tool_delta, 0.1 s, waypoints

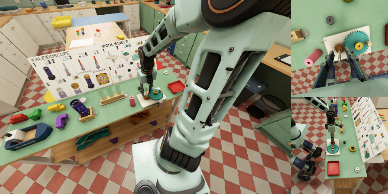R 7 509 425, 0 100 1, 91 0 42, 42. Camera 1353, 0 80 60, 100 0 0

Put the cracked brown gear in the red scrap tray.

R498500532500500500500
